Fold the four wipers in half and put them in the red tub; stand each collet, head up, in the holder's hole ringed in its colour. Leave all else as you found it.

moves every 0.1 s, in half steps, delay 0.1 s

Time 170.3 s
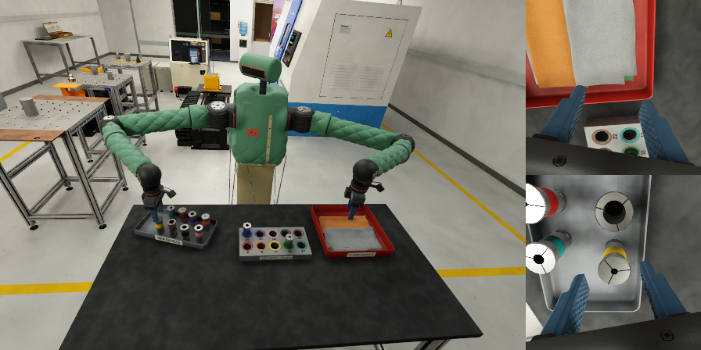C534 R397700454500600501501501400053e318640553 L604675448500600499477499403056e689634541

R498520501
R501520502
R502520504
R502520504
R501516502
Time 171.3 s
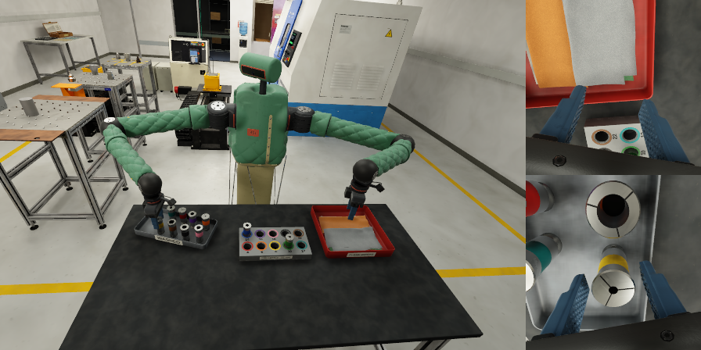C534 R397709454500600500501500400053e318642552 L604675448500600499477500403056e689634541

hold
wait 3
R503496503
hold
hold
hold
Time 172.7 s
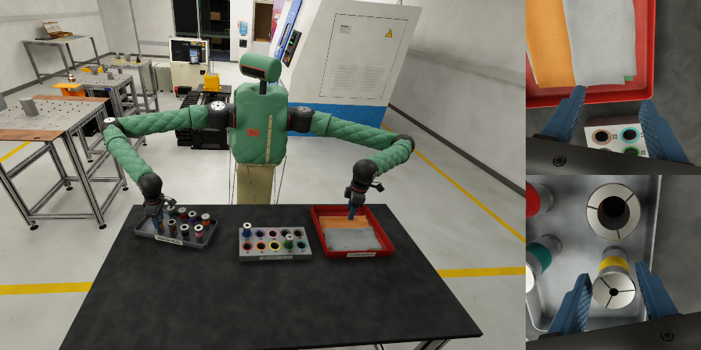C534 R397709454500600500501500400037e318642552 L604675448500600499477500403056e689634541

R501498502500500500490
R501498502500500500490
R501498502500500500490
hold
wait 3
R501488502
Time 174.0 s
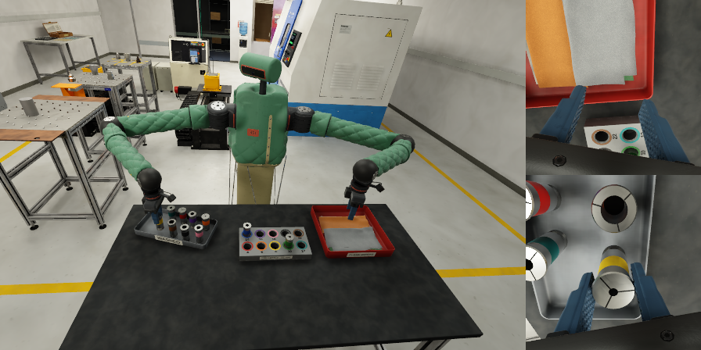C534 R397698454500600500501500400037e318641553 L604675448500600499477500403056e689634541

R505422502
R511416499e507486477
R540422495e513484457
R568434491e527494428
R591458487e533504414
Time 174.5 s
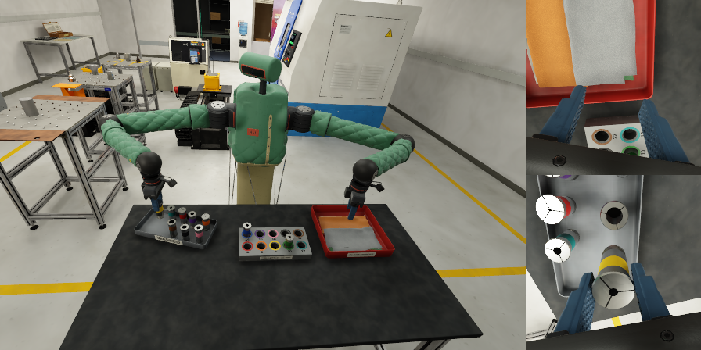C534 R405681453500600500501500400037e320637546 L604675448500600499477499403056e689634541

R600476483
R601490485
R600494487
R600496487
R603496486499498498500
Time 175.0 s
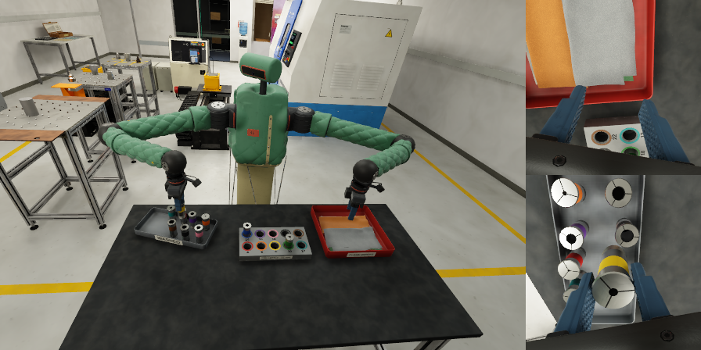C534 R431679449499600500501500400037e331639525 L604675447500600500477500403056e689634541

R603496486
R603496484e567508410
R601496485e572506412
R603496486498498501500e576506412
R603496486e582508414
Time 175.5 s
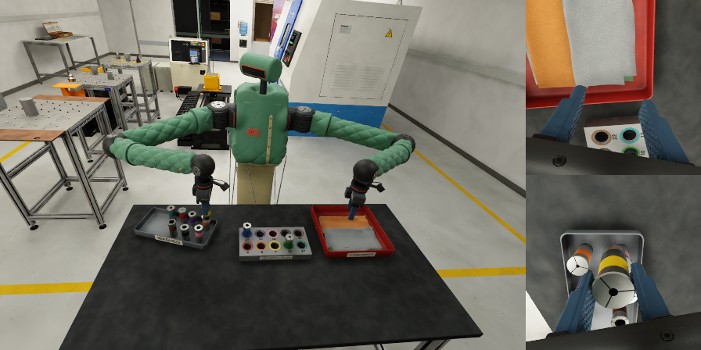C534 R461679445499600500503500400037e348641504 L604676448500600500477500403056e689634541

R604494483e583508418
R603494484e586506423
R602498486
R600496487
R602496486
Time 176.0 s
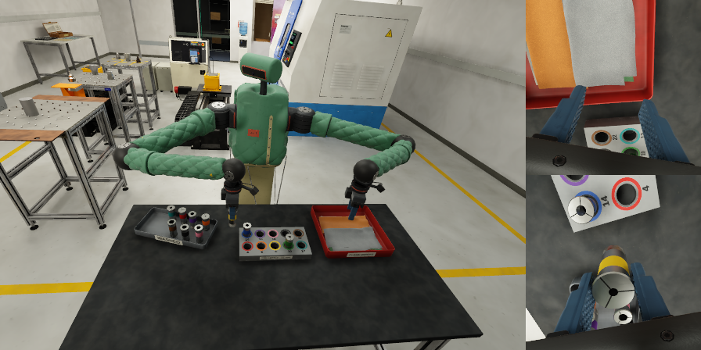C534 R486679441499600500503500400037e370642485 L604676448500600500477500403056e689634541

R596496484499498498500
R596496484e592502447
R591496487e588500453
R589498488e590502456
R586508487500500500500e590512461
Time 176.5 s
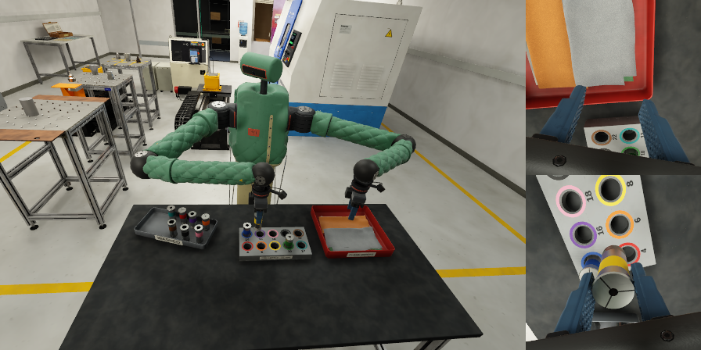C534 R511680437500600500504500400037e392643473 L604676448500600500477500403056e689634541

R585516488e585512465
R565528492
R544534495
R521536497
R507538501
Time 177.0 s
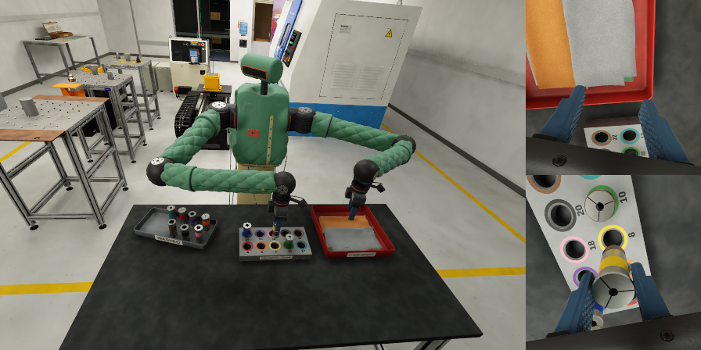C534 R527689434499600500504500400037e406646468 L604676447500600499477499403056e689634541

R499538503
R499536503
R499532503
R499524503
R498510501
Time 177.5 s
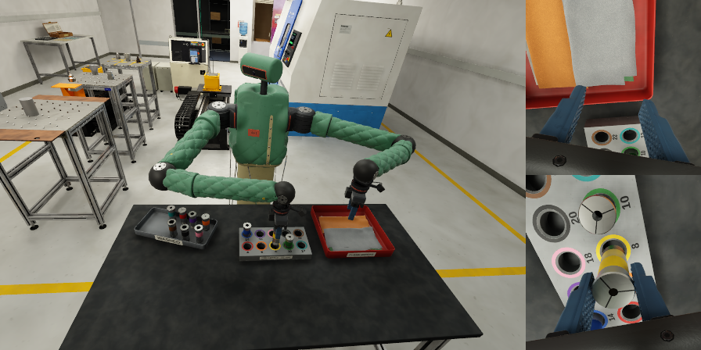C534 R528698435499600500504500400037e406652468 L604676448500600499477499403056e689634541

R498500501
hold
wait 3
R496494502
R495494503
hold
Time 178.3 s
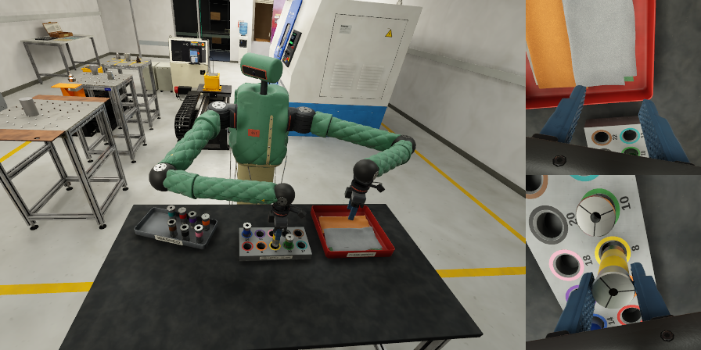C534 R527698434499600500504500400037e406652468 L604676447500600499477499403056e689634541

hold
hold
R499498503
R499502503
R499504503
R497506503
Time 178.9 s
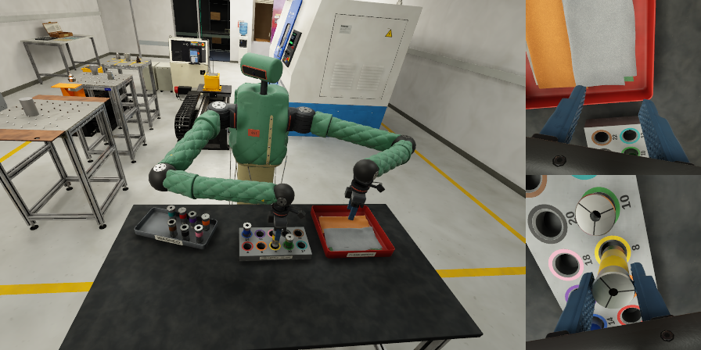C534 R527699434499600500504500400037e406653469 L604676448500600499477499403056e689634541

R497510503
R497514503
R499516503
R499516503
R499514503
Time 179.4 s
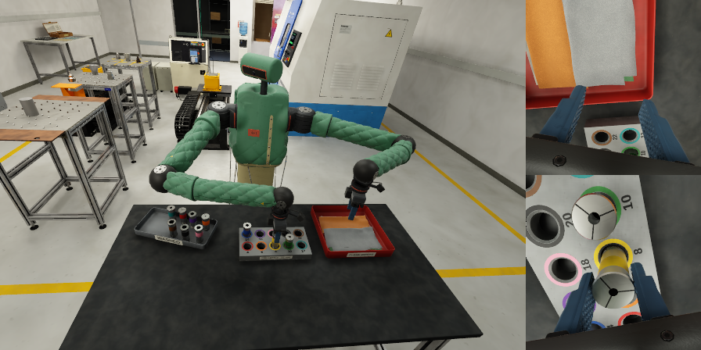C534 R527704435499600500504500400037e406655469 L604676448500600499477499403056e689634541

R497512503
R496510502e506504499
R498510501
R499506503
R499504503
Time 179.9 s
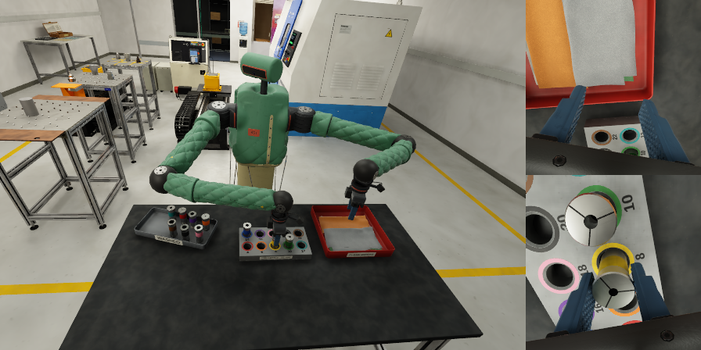C534 R527708435499600500504500400037e406656469 L604676448500600499477499403056e689634541

hold
hold
hold
R499498503500500500517
hold
hold
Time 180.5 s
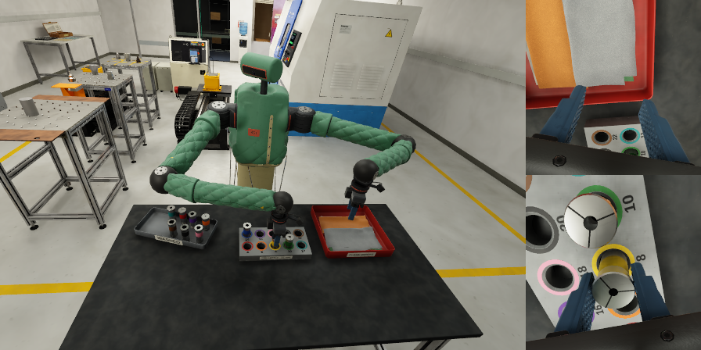C534 R527708435499600501504501400054e406657469 L604676448500600499477499403056e689634541

R496498502
hold
hold
hold
R499486503
R499474503
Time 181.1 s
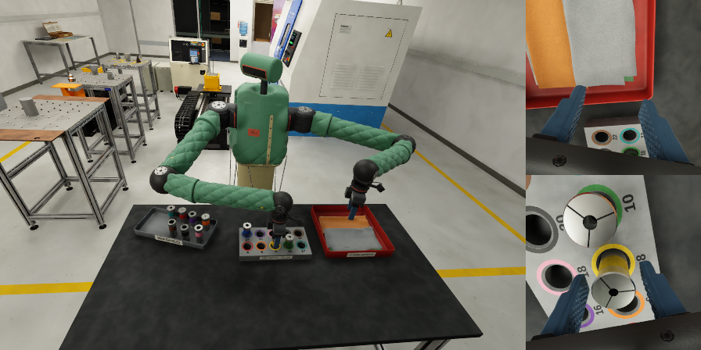C534 R527708435499600500504501400054e406656469 L604676448500600499477499403056e689634541

R499460503
R496452502
R486446504
R472448511
R444452521
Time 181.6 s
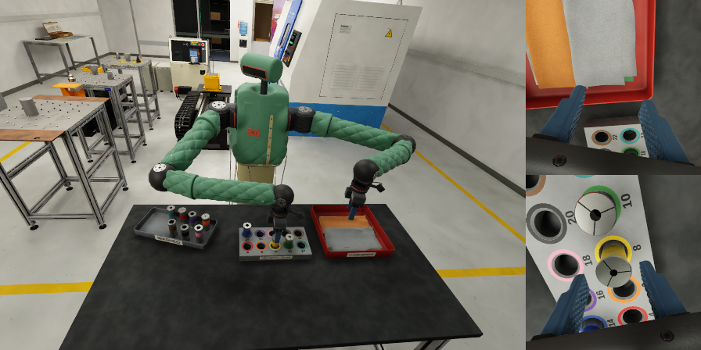C534 R525696435499600500504500400054e403651469 L604676447500600499477499403056e689634541

R419464529e430484525
R407478532
R408490534500500500500
R408498534
R410498530
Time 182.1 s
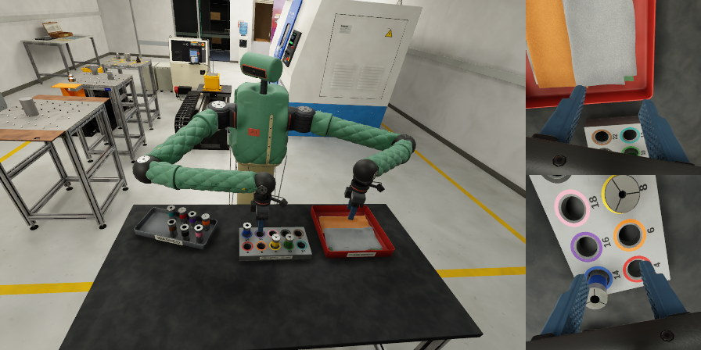C534 R502691443500600500504500400054e382649478 L604675448500600499477499403056e689634541

R407498532500502500500
R408498534e422494551
R404498535e422492556
R405496533
R405496533
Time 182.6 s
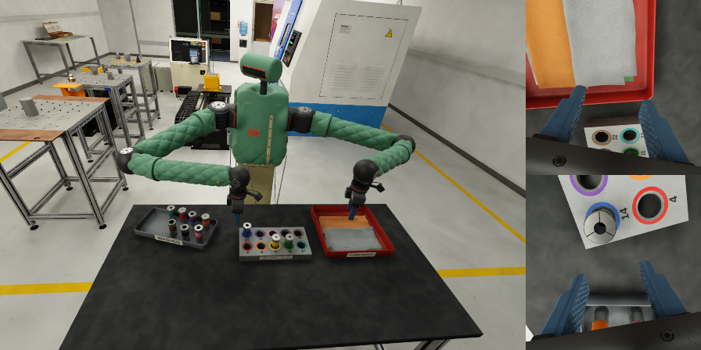C534 R480692450500600499503499400054e359647493 L604676448500600499477499403056e689634541

R403498533502502499500
R404498535
R405498533501502502500
R407498532e442488571
R407498532e439486579
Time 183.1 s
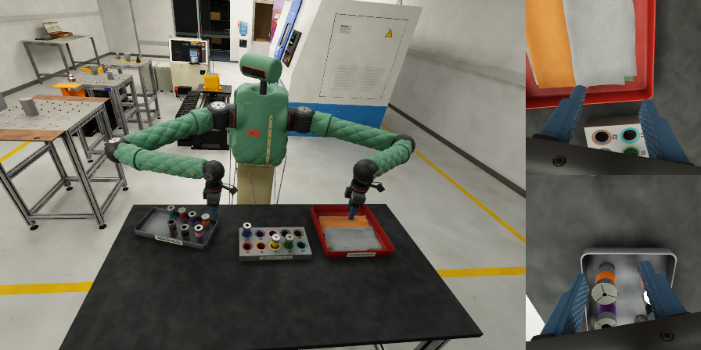C534 R455691458500600500502500400054e340645513 L604675448500600499477499403056e689634541

R408498534e445488580
R408498534500502500500
R409498533
R411498532
R415500530
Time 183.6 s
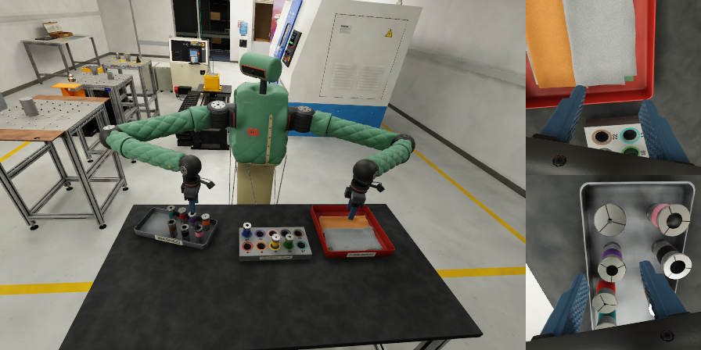C534 R431691465500600500501500400054e324642537 L604675448500600499477499403056e689634541

R422500527
R428504526 L501498502
R432512525
R442520522
R453524517
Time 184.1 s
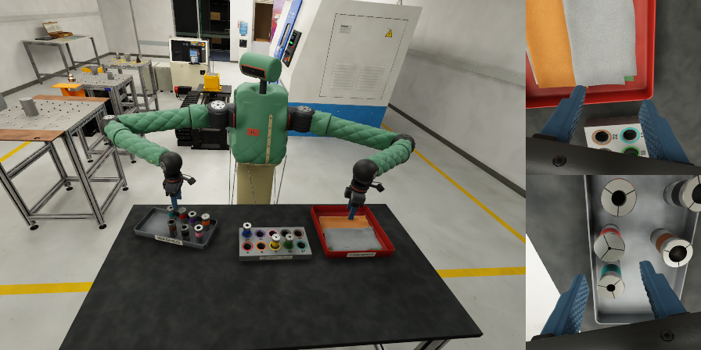C534 R411694471500600500501500400054e317638557 L604675448500600499477499403056e689634541

R470526512
R482526508
R491524504
R497522503
R500520504
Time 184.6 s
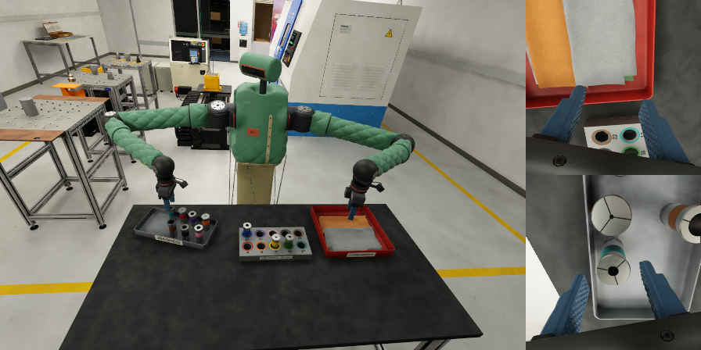C534 R405701473500600500501500400054e315639562 L604675447500600500477500403056e689634541

R501518502
R501518502
R501520502
R501516502
R501512502
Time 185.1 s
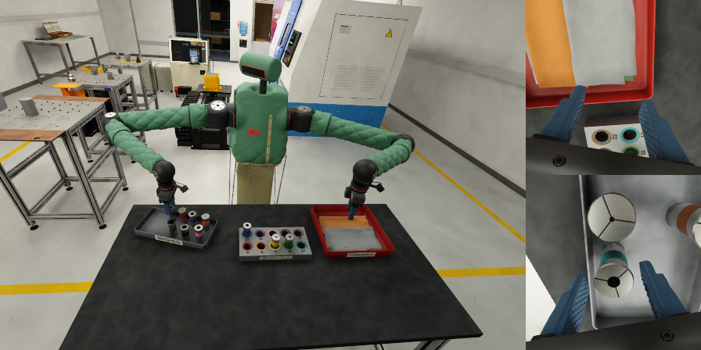C534 R405707473500600500501500400054e315640562 L604675448500600499477500403056e689634541

R501508502
R501506502
hold
hold
hold
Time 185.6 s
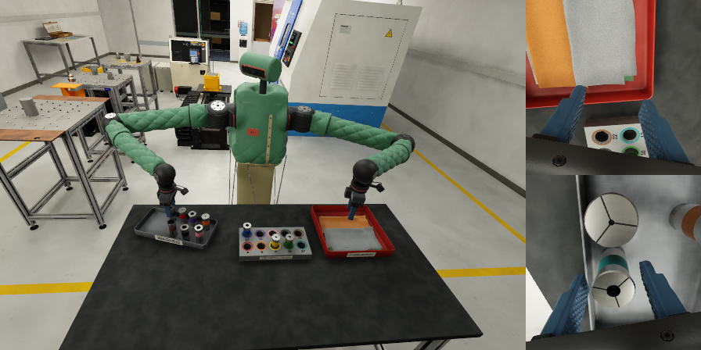C534 R405709473500600500501500400054e315640561 L604675448500600499477500403056e689634541

hold
hold
R503498503
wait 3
R501496502500500500492
hold
hold
R501498502
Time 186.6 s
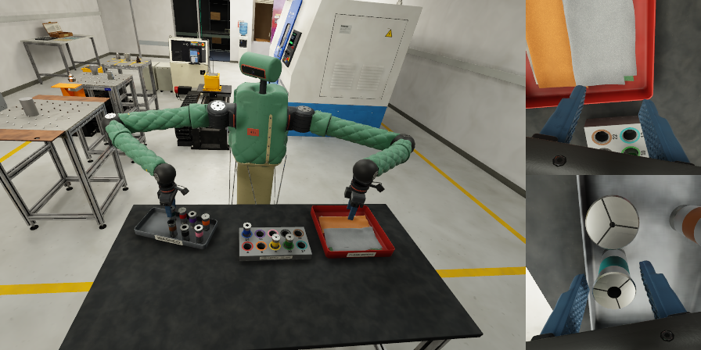C534 R405709473500600500501500400046e316641561 L604675448500600499477500403056e689634541

R501498502500500500460
R501498502500500500460
R501498502500500500490
R501498502500500500490
R501498502500500500490
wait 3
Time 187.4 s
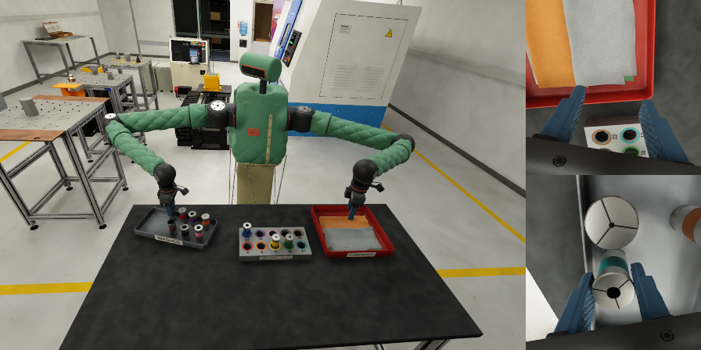C534 R405709473500600500501500400036e316641561 L604675448500600499477500403056e689634541

hold
R501488502
R501478502
R501468502
R501462502e500488491
R501452502
R501444502
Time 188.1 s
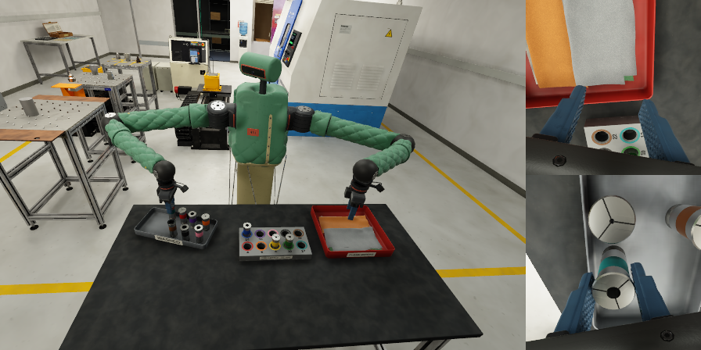C534 R405702473500600500501500400036e315638562 L604675448500600499477500403056e689634541

R503438501
R505432502
R511428499
R521432497
R550440488
